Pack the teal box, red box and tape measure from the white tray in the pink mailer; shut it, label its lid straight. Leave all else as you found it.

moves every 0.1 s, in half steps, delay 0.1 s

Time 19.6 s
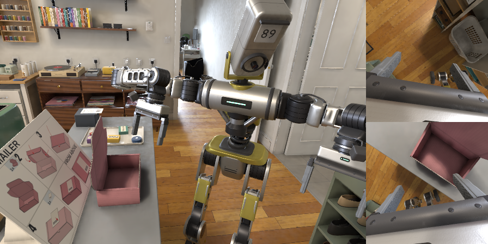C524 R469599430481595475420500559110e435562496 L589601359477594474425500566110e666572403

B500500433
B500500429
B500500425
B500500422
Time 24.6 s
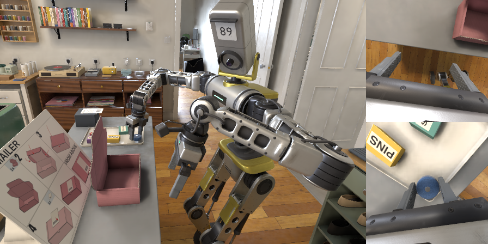C524 R444637510485598509553501585048e470574574 L495602376466594497491500600110e579572355

R500418438501472499500e473462453
R500436418500472500500e466466432
R502462402500472500500e465476419
R502482394500472500500
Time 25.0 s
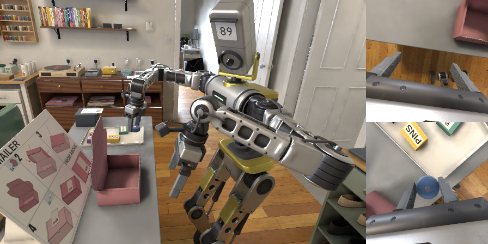C524 R444622497484598506537500593048e466568565 L495601376466594497491500600110e579572355

R502496391500474500500
R502502391499478501500
R502506391499478501500
R502508391499478501500
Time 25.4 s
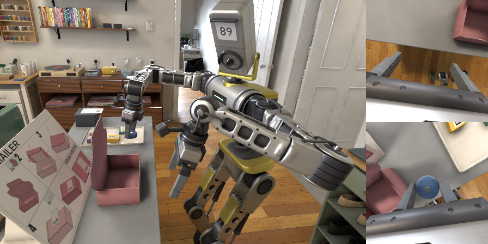C524 R445620471483598503517500599048e459567538 L495602376466594497491500600110e579572355

R500512390499478501500e502502400
R500512390497480500500e509504401
R502510391499480501500e517504398
R502510391499478501500e526504398
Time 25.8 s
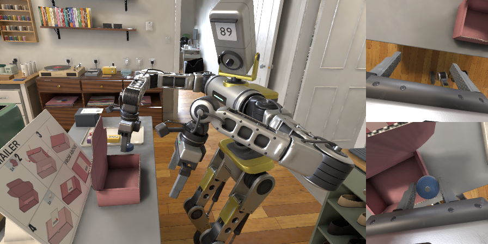C524 R445622449483599501502500600048e460568521 L495602376466594497491500600110e579572355

R500510390499478501500
R500510398499480501500
R500506438499488501500
R499502482
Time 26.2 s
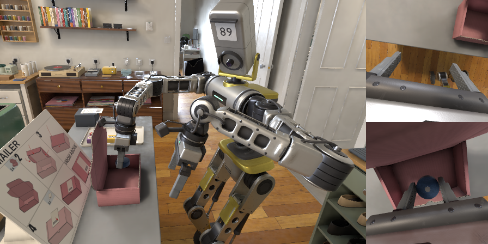C524 R446624426483599498486500599048e468570498 L495602376466594497491500600110e579572355

hold
hold
R500522500
R500544500
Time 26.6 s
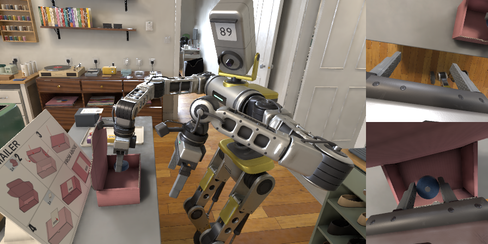C524 R446625423483598497485500599048e469571496 L495601376466594497491500600110e579572355

R499554501
R500552503
R501552501
R501548501
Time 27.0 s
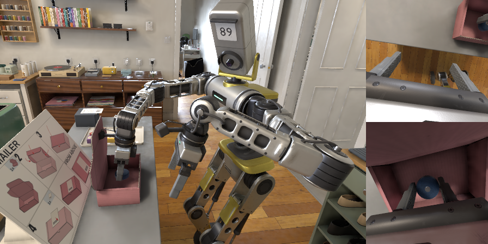C524 R446635423483598497485500599048e469576496 L495602376466594497491500600110e579572355

R500536500
R500522500500500500510
R500512500
Re500492497
